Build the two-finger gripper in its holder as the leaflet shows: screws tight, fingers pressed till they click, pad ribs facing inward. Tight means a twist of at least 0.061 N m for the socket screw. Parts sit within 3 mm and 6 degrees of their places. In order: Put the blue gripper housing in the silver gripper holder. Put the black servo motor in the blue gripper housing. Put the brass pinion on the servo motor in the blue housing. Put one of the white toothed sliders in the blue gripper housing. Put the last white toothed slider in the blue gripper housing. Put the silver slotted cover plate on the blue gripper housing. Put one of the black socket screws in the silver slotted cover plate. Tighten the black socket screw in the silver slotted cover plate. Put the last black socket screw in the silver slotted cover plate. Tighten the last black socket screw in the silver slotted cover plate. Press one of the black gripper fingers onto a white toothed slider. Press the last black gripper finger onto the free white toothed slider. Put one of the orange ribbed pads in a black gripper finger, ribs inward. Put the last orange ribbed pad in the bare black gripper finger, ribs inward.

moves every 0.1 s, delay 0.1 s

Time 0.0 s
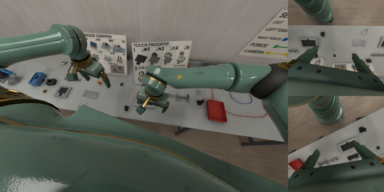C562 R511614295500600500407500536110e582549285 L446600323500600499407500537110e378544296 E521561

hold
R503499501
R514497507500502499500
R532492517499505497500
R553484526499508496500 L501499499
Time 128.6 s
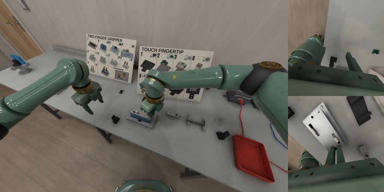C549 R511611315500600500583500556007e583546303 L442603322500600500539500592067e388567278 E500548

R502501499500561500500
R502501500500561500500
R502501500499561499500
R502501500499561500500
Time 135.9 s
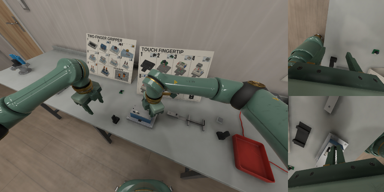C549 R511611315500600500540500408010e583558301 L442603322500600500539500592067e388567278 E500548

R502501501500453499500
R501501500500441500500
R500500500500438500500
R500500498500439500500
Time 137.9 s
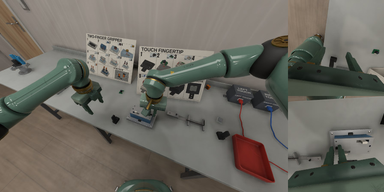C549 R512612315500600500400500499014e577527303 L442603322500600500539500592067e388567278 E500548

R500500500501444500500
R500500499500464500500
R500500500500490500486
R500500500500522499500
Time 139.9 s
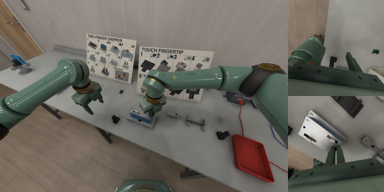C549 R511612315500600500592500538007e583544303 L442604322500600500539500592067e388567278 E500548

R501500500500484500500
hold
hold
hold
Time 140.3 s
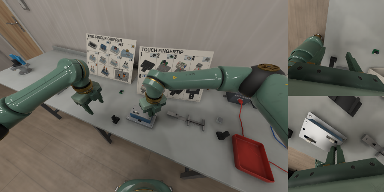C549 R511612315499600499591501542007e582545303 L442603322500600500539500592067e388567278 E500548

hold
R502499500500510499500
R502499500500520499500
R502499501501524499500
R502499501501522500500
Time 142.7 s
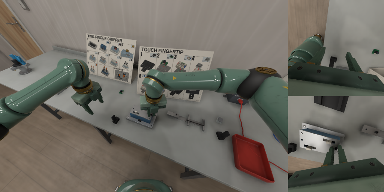C549 R511612315500600499599500512014e582547303 L442603322500600500539500592067e388567278 E500548

R521475503500509499500
R536476506500518500512
R546487507500532501500
R549501507500543500500
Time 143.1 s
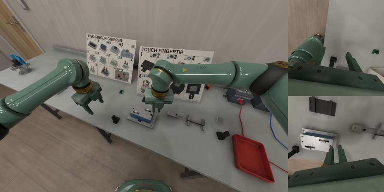C549 R519603317500600500600500497023e590542301 L442603322500600500539500592067e388567278 E500548

R549510508500548499500
R547514507500546499500
R541517506500538500500
R532518505500526500500
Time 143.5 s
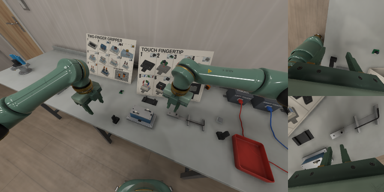C549 R539605320500600500578500437026e606546292 L442603322500600500539500592067e388567278 E500548

R519517503500513499500
R508513501
R502507500
hold
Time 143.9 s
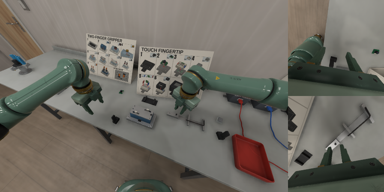C549 R548612321500600500560500420026e612550287 L442603322500600500539500592067e388567278 E500548

hold
hold
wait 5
R498505500
R497510500
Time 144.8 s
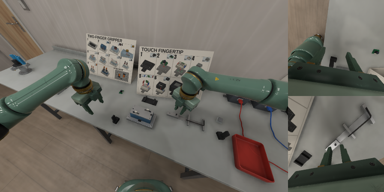C549 R548613321501600500561500420026e612551287 L442603322500600500539500592067e388567278 E500548

R497514500
R498515500
R499514499500500501500
R500511499
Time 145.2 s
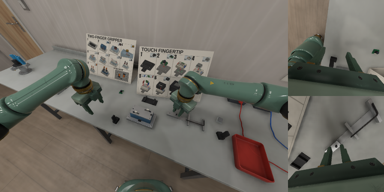C549 R547620321500600500561500420026e610555287 L442603322500600500539500592067e388567278 E500548

R501507500
R500504500
hold
R500500499
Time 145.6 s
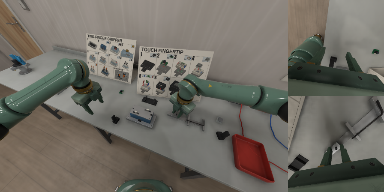C549 R547622322500600500561500420026e610556287 L442603322500600500539500592067e388567278 E500548

R500500499501500500474
hold
hold
hold
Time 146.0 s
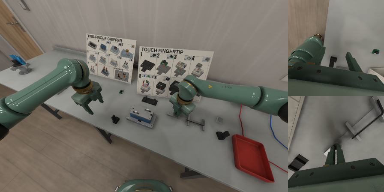C549 R547622321500600501561501420007e610556287 L442603322500600500539500592067e388567278 E500548

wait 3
R500491500 L494499499
R499480500 L486499499
R492465502500498500500 L474499499
R482455504499495500500 L465500500
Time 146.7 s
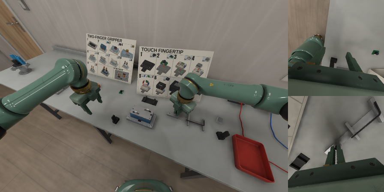C549 R547618322500600501561501420007e611554287 L439603322500600500539500592067e386567276 E500548

R465459509499490500500 L469500500
R450470514500487500500 L480500500
R441482517500484500500 L491500500
R438487516500483500500
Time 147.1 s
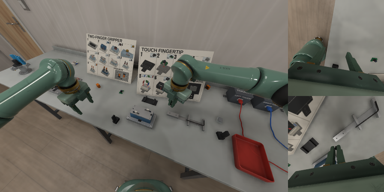C549 R534603326500600500570500429007e600546296 L428603322500600500539500592067e381566270 E500548

R437490512500483501500 L499499499
R436491507501483501500 L500499499
R437493496501484501500
R441497486501486501500
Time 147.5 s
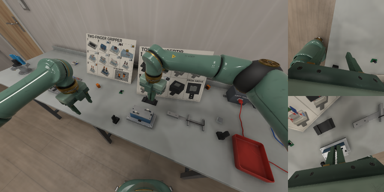C549 R507598331500600499585499448007e575542305 L427603322500600500539500592067e380566270 E500548

R454509484501490501500
R471522487500495501500
R487523493500498501500
R496517498
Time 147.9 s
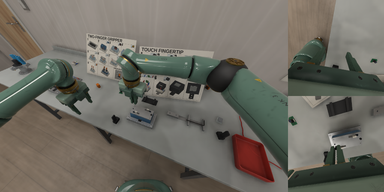C549 R488601326500600500592500461007e558543306 L427603322500600500539500592067e381566270 E500548

R500508499
hold
hold
hold
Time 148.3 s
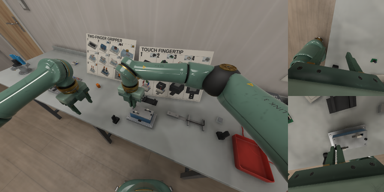C549 R487606325499600500592501462007e558546305 L427603322500600500539500592067e380566270 E500548

hold
hold
R501499500
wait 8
R500501499
R499503499
R498504499
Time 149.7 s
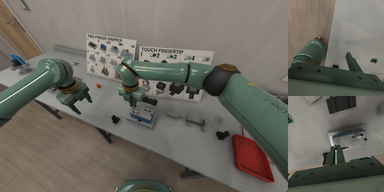C549 R487606325499600500592501462007e558546305 L427603322500600500539500592067e380566270 E500548

R498505499500500499500
R499505499
R500505500
R501505500
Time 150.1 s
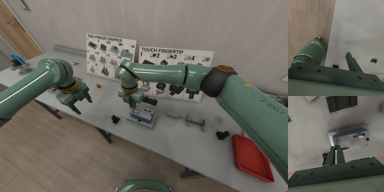C549 R486608325500600500592500462007e556547305 L427603322500600500539500592067e380566270 E500548

R501505500
R501505499
R500505499
hold
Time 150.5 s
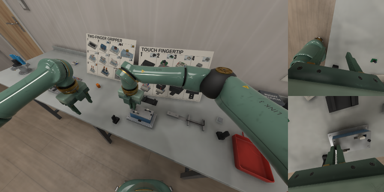C549 R487610325500600500592500462007e556549305 L427603322500600500539500592067e380566270 E500548

hold
hold
R501499501500476500514
R501498501500452501507
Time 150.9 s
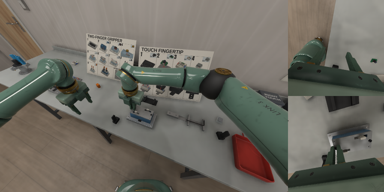C549 R487611325500600500592500462007e556549305 L427603322500600500539500592067e380566270 E500548

R500498501501441501500
R500498501501439501500 L501499500
R500498500501440500500
R500499499501440500500
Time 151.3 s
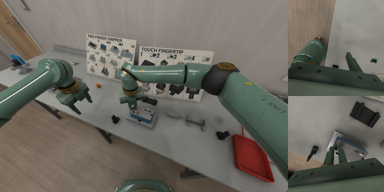C549 R487611325500600500593500537014e556544305 L427603322500600500539500592067e380566270 E500548

R500499499501440500500 L500500499
R500499500500440500500e499493500
R500499500500440500500
R500499499500440500500
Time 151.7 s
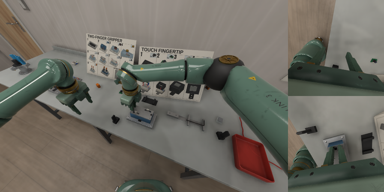C549 R487611325500600500532500595014e555540306 L427603322500600500539500592067e380566270 E500548

R500499499501441500500
R499499499501440500500
R500500499500440500500
R500499500500444500500
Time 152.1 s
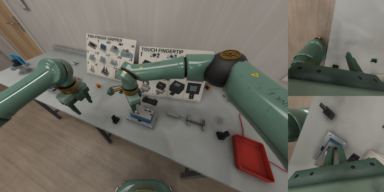C549 R487611325500600500448500585014e554536305 L427603322500600500539500592067e380566270 E500548

R500499500500464500500
R500499500500490500486
R501500499500523500500
R501500499500548500500
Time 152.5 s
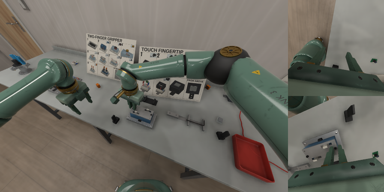C549 R487611325500600500412500548014e554534305 L427603322500600500539500592067e380566270 E500548

R500500500500559500500e505511500
R500500500499561501500
R500500500500561501500
R500500500500561500500
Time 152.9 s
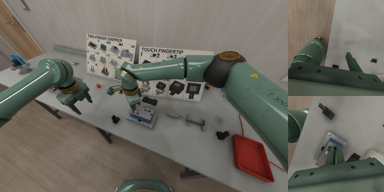C549 R487611325500600500470500595006e555538306 L427604322500600500539500592067e380566270 E500548

R500500500500561500500
R500500500499561500500
R500500501499561500500
R500500501500561500500
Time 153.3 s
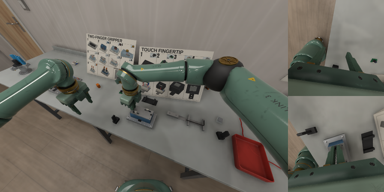C549 R487611325500600500555500583006e556541306 L427604322500600500539500592067e380566270 E500548

R500501501500561500500
R501501501500562500500
R501501501500561500500e502515499
R501501501500561500500
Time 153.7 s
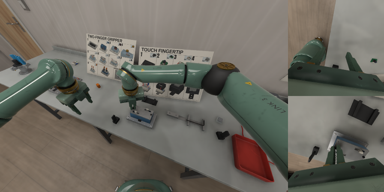C549 R487611325500600500600500510006e556546306 L427604322500600500539500592067e380566270 E500548

R501501500500562500500
R501501500499562500500
R502501500499562500500
R502502500499561499500
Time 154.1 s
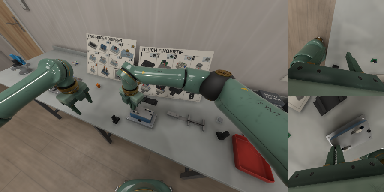C549 R487611325499600500570501429006e557551305 L427603322500600500539500592067e381566270 E500548

R502502500500561499500
R502502500500561499500
R502502500499561500500e498519495
R502502500499557500500
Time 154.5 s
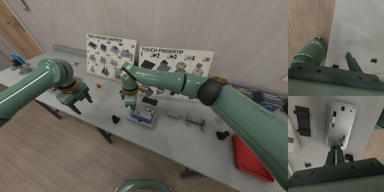C549 R487611325500600500489500401006e557557304 L427603322500600500539500592067e381566270 E500548

R502502500500537500500
R502502500500514499500
hold
hold
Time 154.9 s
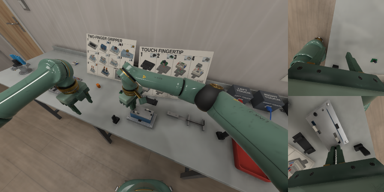C549 R486611325499600500439500421006e556562302 L427604322500600500539500592067e381566270 E500548

R503502501500475499514
R504503501500450499508
R503502500500439500500
R500499499500438500500
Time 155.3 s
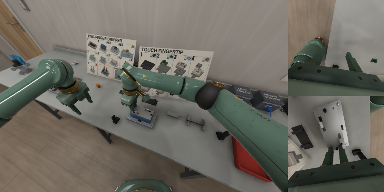C549 R487612326500600500469500405014e556559303 L427604322500600500539500592067e380566270 E500548

R499499499500438500500
R499499499500439500500
R500499499500439500500
R500499500500438501500
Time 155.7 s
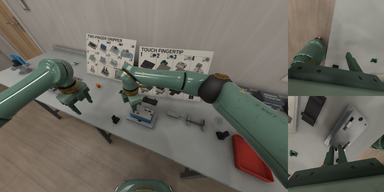C549 R487612325501600500563499422014e557551305 L427604322500600500539500592067e381566270 E500548

R500499500500439501500e500490502
R500499500500439500500
R500499499500439500500
R499498499500439501500
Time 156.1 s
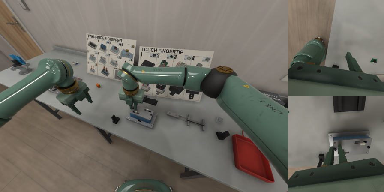C549 R487612325501600500599499489014e556547305 L427603322500600500539500592067e380566270 E500548

R500499499500439501500
R500499500501439501500
R500500500501439500500
R500499499500439500500
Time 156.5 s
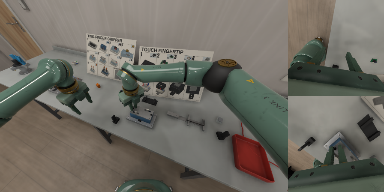C549 R487611325500600500571500570014e556542306 L427603322500600500539500592067e380566270 E500548

R500499499500439500500
R500499500500439501500
R500499500500439500500e498496500
R500499499500439500500
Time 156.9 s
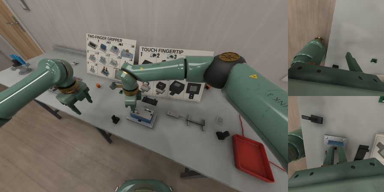C549 R487611325500600500491500600014e555538306 L427603322500600500539500592067e380566270 E500548

R499500499500440500500
R500499500500443500500
R500499500500463500500
R500500499500490501486
